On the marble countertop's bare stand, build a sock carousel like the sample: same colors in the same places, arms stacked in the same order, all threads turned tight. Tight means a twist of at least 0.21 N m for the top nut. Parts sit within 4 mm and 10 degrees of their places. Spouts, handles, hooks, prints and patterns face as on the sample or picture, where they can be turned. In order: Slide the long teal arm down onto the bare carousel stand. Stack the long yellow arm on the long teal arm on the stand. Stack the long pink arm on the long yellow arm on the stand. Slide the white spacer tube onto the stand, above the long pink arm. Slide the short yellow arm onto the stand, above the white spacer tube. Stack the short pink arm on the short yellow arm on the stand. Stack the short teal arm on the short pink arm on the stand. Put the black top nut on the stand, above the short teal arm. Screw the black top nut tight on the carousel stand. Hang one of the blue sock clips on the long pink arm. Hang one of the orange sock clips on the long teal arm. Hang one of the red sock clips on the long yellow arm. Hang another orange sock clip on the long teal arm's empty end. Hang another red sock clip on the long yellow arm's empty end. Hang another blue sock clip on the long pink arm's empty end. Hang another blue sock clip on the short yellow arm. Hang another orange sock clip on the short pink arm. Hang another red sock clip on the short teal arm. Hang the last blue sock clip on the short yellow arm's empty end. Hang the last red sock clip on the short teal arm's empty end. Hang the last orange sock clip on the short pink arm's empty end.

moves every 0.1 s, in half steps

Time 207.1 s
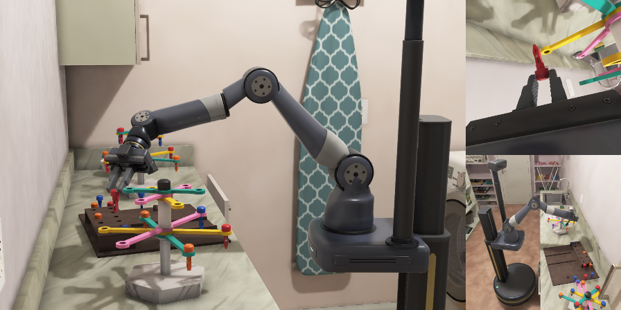C511 R425604641476562425595498469021e519542694

R487496407500484500500
R490506428497488501500
R494512454497492501500
R498508479
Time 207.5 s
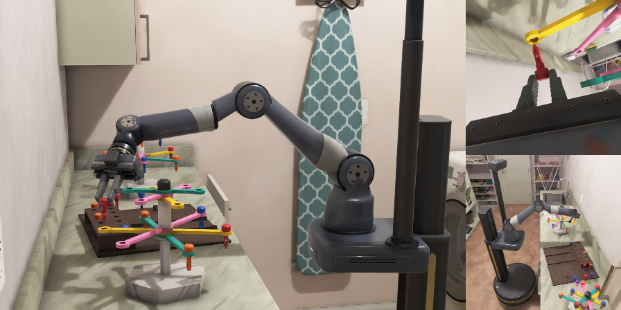C511 R423606625484561423598498478021e513551687

hold
hold
hold
hold
R502498505
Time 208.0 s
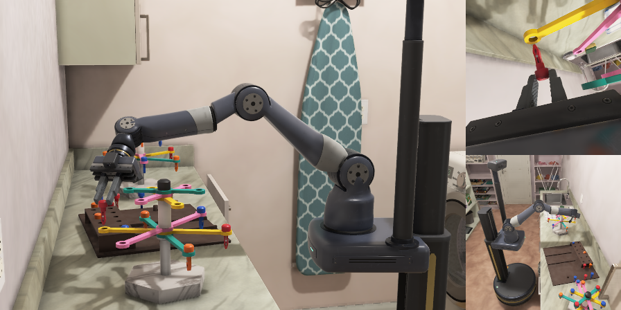C511 R422606624484561423598498478021e513552686

R501498507
hold
R503498503
hold
hold
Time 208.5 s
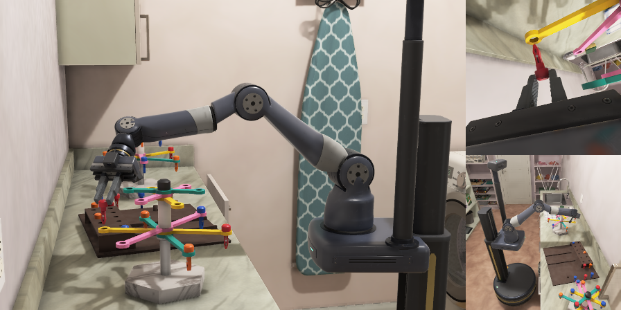C511 R422606625484561423598498478021e513551687

R504508502
R504520500
R504528500
R504532502
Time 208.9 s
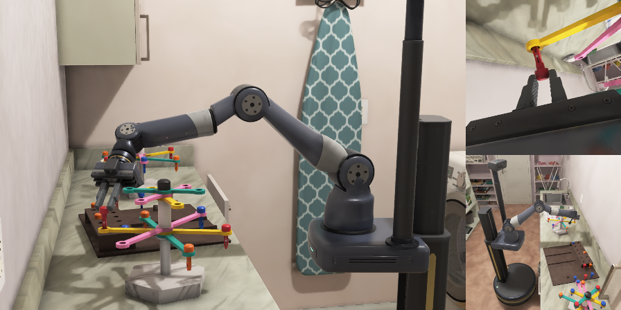C511 R423611624484561423598498478021e512552686

R501534503
R501530503
R504518502
R504504502
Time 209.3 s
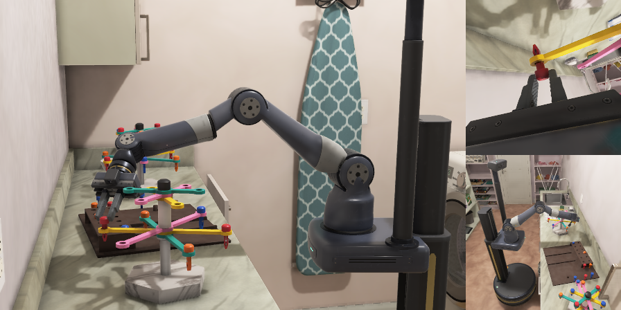C511 R423617624484561423598498478021e511554686

hold
hold
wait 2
R501506503
R499512502
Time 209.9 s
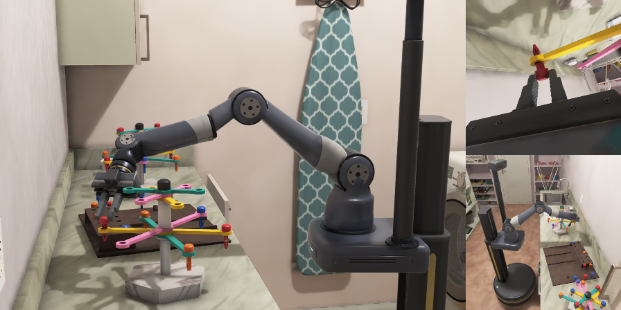C511 R423617624484561423598498478021e511555686

R500514500
R503512499
hold
R502502501
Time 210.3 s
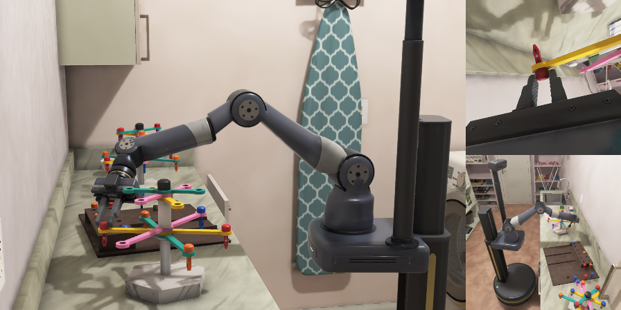C511 R423620624484561423598498478021e510556686

hold
hold
R503498503500500500517
hold
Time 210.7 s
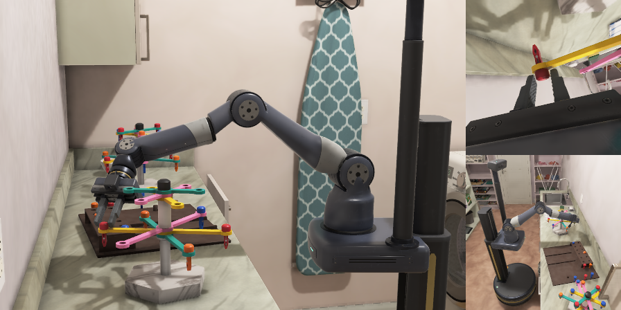C511 R423620624484561423598498478030e510556686

R502498501
hold
hold
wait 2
R503484503
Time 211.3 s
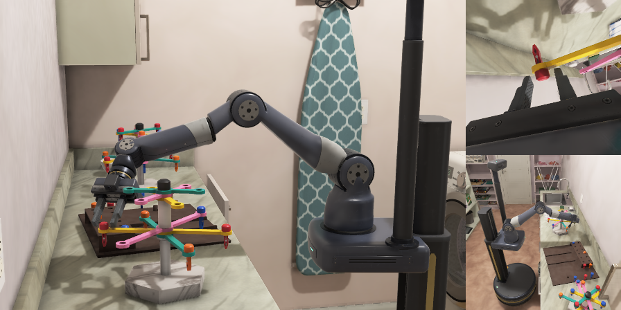C511 R422620624484561423598498478038e510556686

R502472505500502500500
R501474513
R502486525500504500500
R501490538500506500500
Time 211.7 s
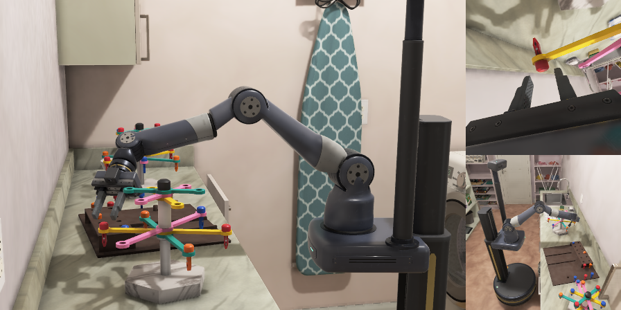C511 R422616627482561423597498476038e511553687

R502492551500510500500
R500494574500514500500
R501496597502516501500
R501498607502518501500
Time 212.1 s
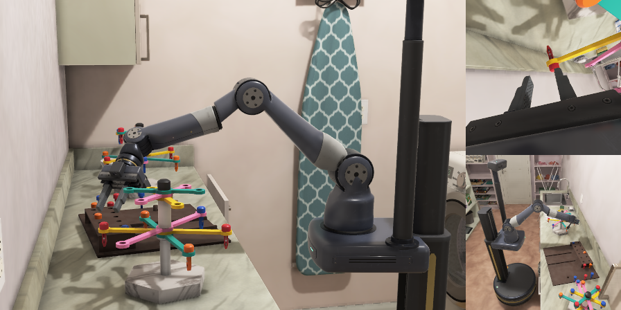C511 R422615642475562425594498467038e514547694

R500500614500518500500
R501502612500518500500
R500504614500520500500
R500504614500520500500
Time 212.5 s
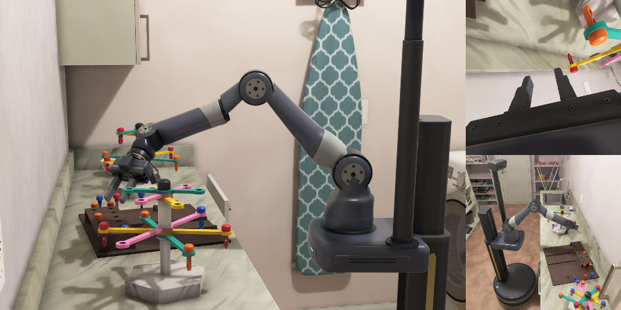C511 R421616667464561430589498454038e518543705

R499504611502518501500
R499506611502518501500
R500508614500520500500
R501508612500520500500
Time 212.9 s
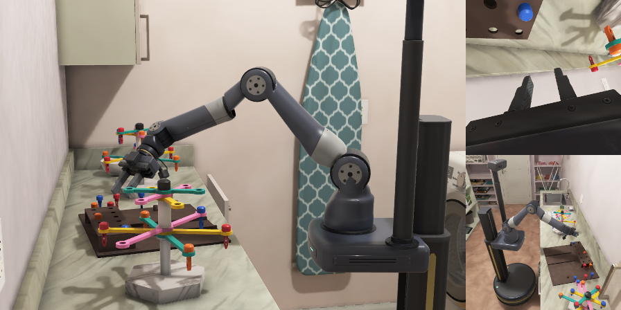C511 R421617692454562436581499441038e520542715

R501508612502520501500
R501508612502518501500
R501510612500518500500
R502510610500520500500
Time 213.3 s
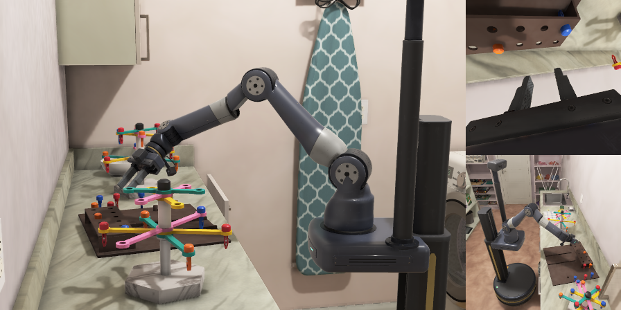C511 R420620716446562443572499430038e522543725

R501510612500520500500
R501510612502520501500
R501512612502520501500
R501512612500520500500
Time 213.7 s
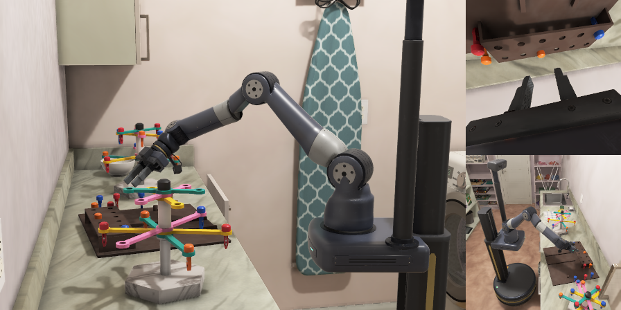C511 R420622741438562452560500420038e523547735

R501514612500520500500
R502516610502520501500
R502516608502518501500
R502518610500518500500
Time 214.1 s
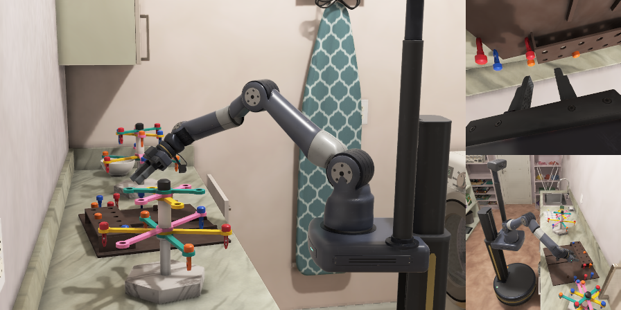C511 R419626766431562462548500412038e523554745

R502520610500520500500
R502524604502520501500
R501526592502518501500
R501528568500514500500
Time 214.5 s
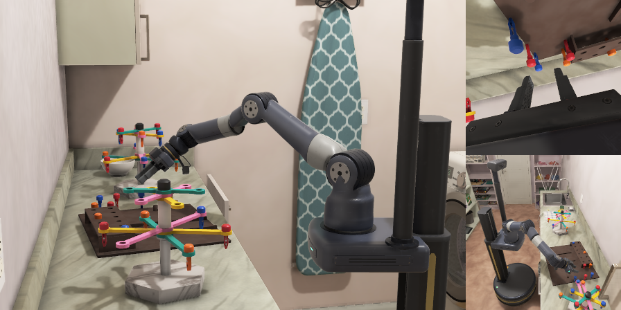C511 R419632789427562472535500406038e523565755

R503526543500510500500
R503514519
R503504503
hold
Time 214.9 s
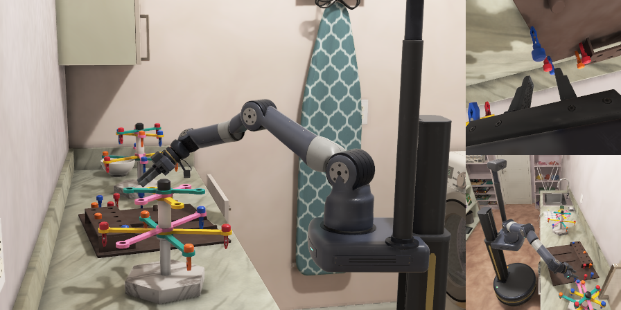C511 R419636795426562475531500405038e523570758

hold
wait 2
R502498496
R502496495
R502496495
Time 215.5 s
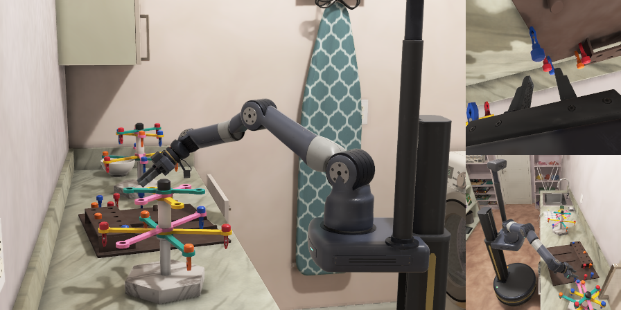C511 R419636795426562475531500405038e523570757

hold
hold
R504510500
R504524500
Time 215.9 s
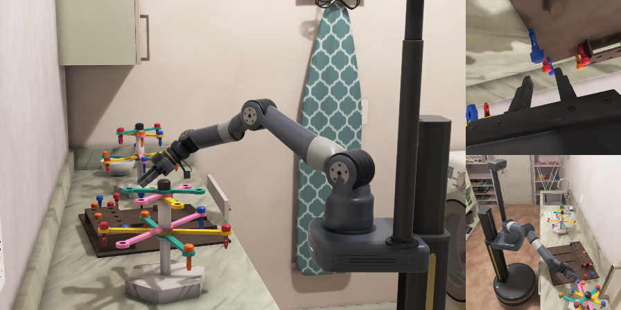C511 R419637794426562475531500405038e523570757

R504528502
R502526501
R503524499
R503518497
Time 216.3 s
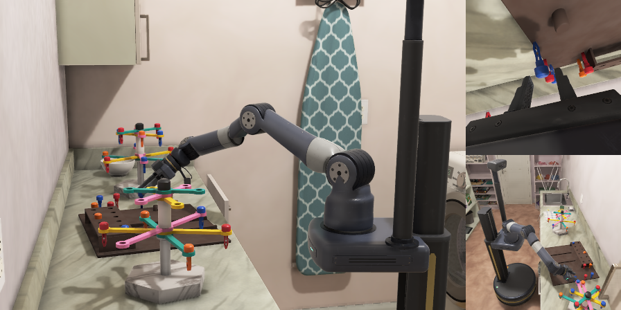C511 R419643795426562475531500405038e522573758

R503508499
hold
hold
hold
R501498498500500500462
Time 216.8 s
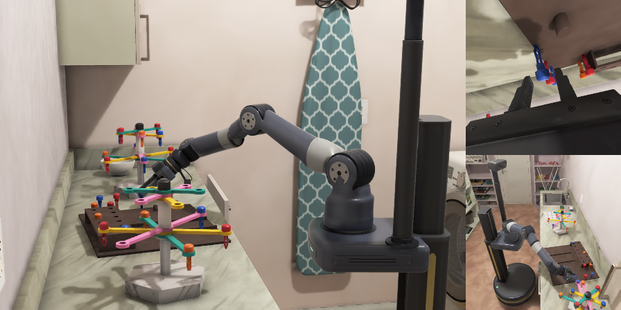C511 R419644795426562475531500405038e522574758

hold
hold
hold
hold
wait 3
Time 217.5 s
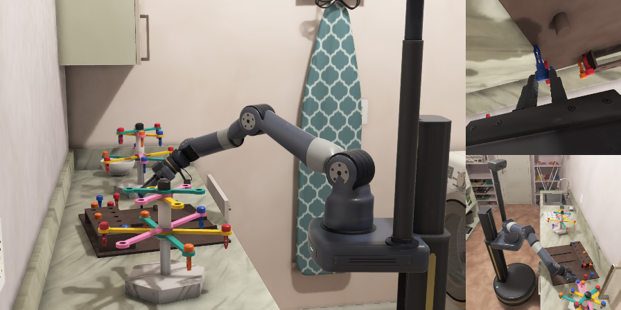C511 R419644795426562475531500405021e521574758

R502482490500502500500
R503466479501504498500
R501458452503506493500
R500458426505508489500
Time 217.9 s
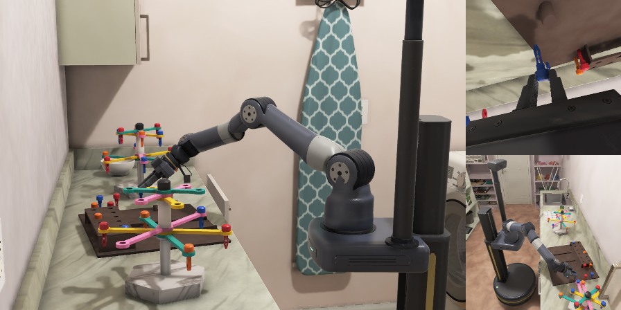C511 R419639790426564478528500404021e522566754

R499456408503508488500
R502458400503510488500
R501460398503510488500
R500460395503510488500
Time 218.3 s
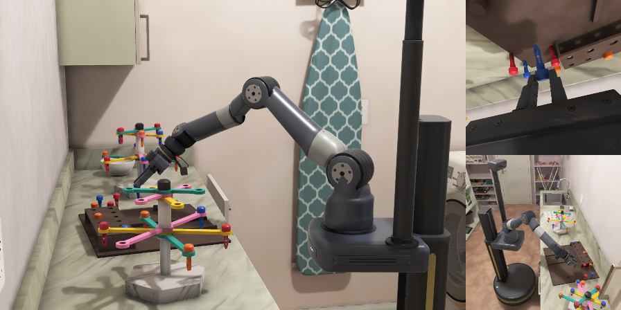C511 R419630768431571485521500402021e524549739

R501462398501510487500
R501462398500510489500
R502464396500510489500
R502464396500510489500
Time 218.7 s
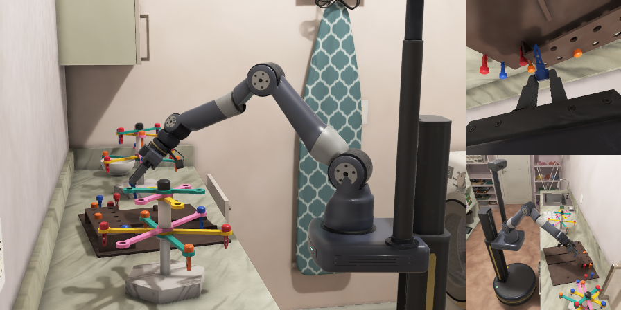C511 R419623746436577492513500401021e526538725

R502464396501510492500
R501466398501510494500
R502468396499510493500
R503466394499510493500
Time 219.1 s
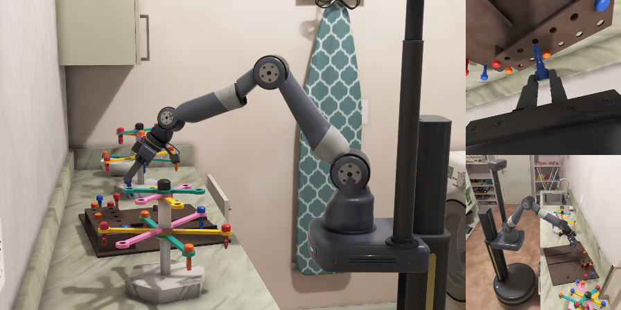C511 R419615723441580497505501400021e530532712

R503468394498510495500
R502468396499510497500
R503468394499510497500
R505470395499510497500
